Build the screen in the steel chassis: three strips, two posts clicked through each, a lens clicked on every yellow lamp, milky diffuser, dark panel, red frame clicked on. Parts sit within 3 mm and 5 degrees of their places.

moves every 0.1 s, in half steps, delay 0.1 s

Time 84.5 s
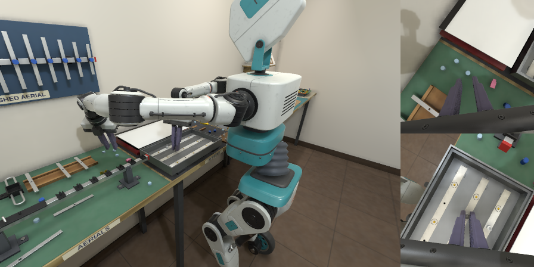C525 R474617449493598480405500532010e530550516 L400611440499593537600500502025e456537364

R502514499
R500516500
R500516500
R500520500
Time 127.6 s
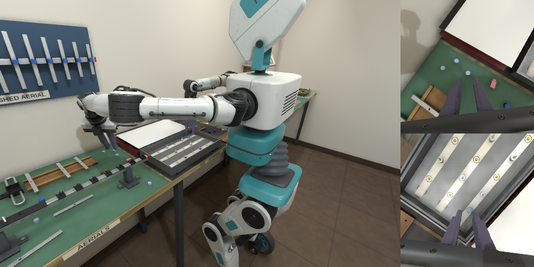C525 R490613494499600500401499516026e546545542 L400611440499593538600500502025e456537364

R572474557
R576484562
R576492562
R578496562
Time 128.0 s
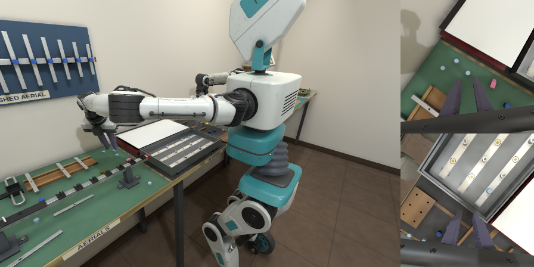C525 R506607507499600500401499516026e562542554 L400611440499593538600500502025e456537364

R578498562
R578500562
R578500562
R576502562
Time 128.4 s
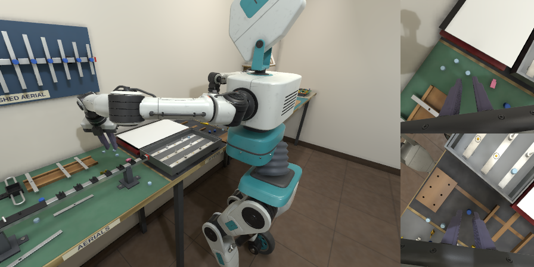C525 R523607521499600500401499516026e582542563 L400611440499593538600500502025e456537364

R575506560e597498510
R570512558
R553520544
R533528525
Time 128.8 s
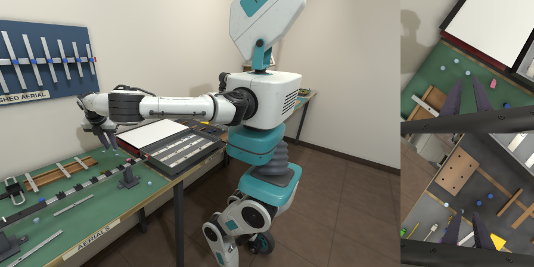C525 R539609533499600500401499516026e605543566 L401611440499593538600500502025e456536364

R514518510
R503506503
hold
hold
R500518500
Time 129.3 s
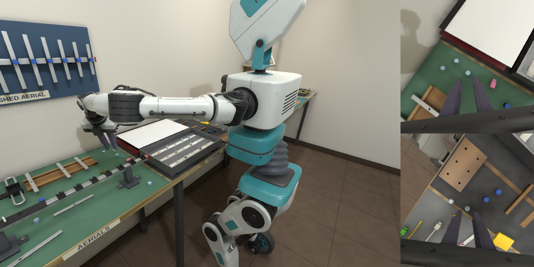C525 R542612535499600500401499516026e611544565 L400611440499593537600500502025e456536364

R498538501
R498548501
R499550498
R499542498
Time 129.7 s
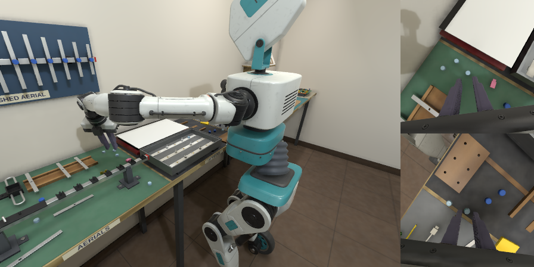C525 R541622535500600500401500516026e610548565 L400611440499593537600500502025e456536364

R500530500
R500514500500498500500
hold
R500500500
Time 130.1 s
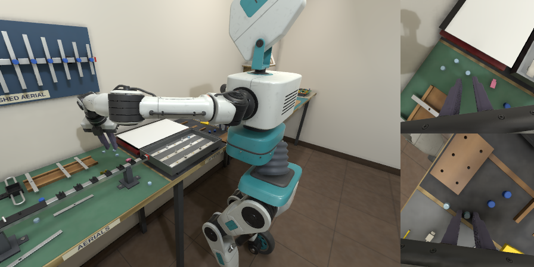C525 R541626535500600500401500515026e610550565 L400611440499593537600500502025e456536364

R500500500500502500474
hold
hold
hold
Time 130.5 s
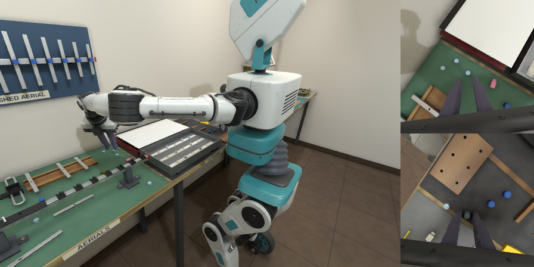C525 R541626535500600500401500516026e610550565 L400611440499593537600500502025e456536364

hold
hold
R500496500
R496472495
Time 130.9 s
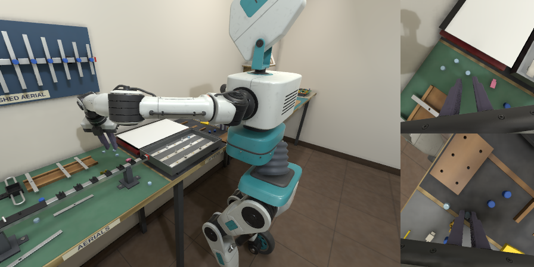C525 R541625535500600500401500516014e610550565 L400611440499593537600500502025e456536364

R491446486
R479434460
R467436435e430470503 Le502500499
R456452417
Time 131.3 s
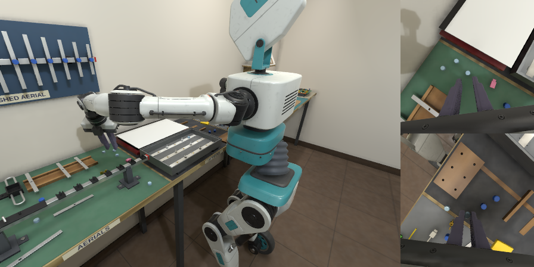C525 R537612527499600500401499516014e602545566 L401611440499593537600500502025e456536364

R451468410
R450482405
R449492403
R449498403
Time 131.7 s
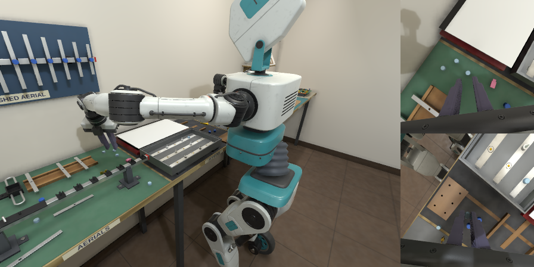C525 R526608507500600501401500516014e577542561 L400611440499593537600501502025e456536364

R449498403e394492449
R448498401e401490443
R449498403
R449500403
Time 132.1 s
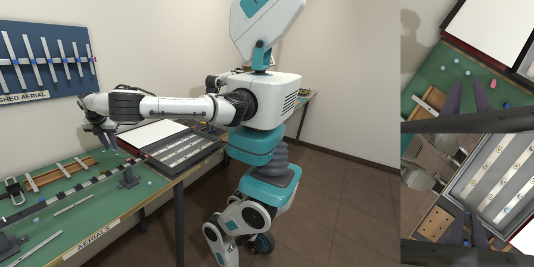C525 R516607488501600501401500516014e559541552 L400611440499593537600501502025e456536364

R449500403
R449504403
R447508403
R450520407
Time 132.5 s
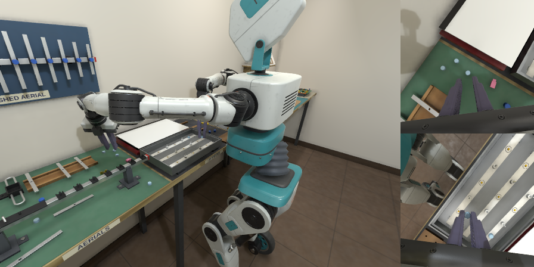C525 R504608466501600501401501516014e541541535 L400611440499593537600500502025e456536364

R454532414
R467542439
R482546468
R491532490
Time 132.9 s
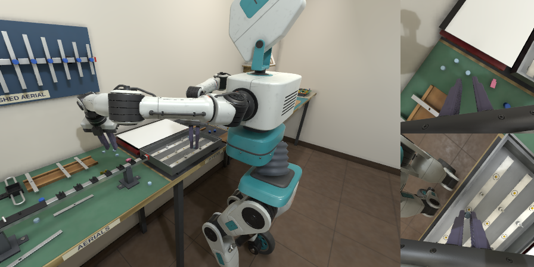C525 R496616450500600501401500516014e530545516 L400611440499593537600500502025e456536364

hold
hold
hold
R501504502
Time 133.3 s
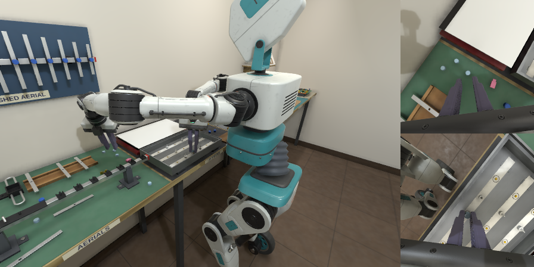C525 R495618450500600500401500516014e530546517 L400611440499593537600500502025e456536364

R501510502
R501514502
R500514500
R500516500
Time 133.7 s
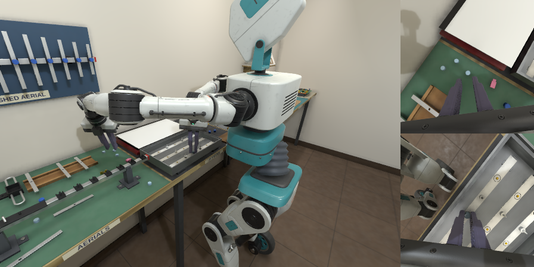C525 R495620450500600500401500516014e530547517 L400611440499593537600500502025e456536364

R500520500
R500522500
R500520500
R500514500
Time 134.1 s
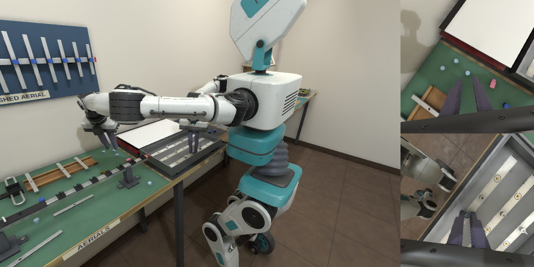C525 R495620450499600500401499516014e530547517 L401611440499593537600501502025e456536364

R500506500
R500500500
R500496500
hold
hold
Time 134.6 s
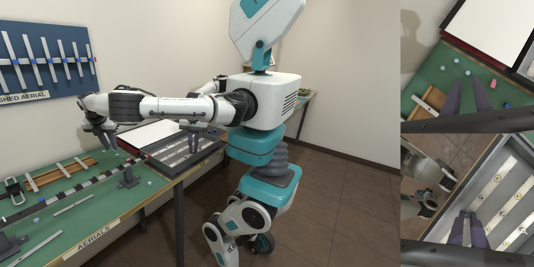C525 R495620450500600500401500516014e530547517 L400611440499593537600500502025e456536364

R502498499500500500512
hold
R500500500
R500500500
hold
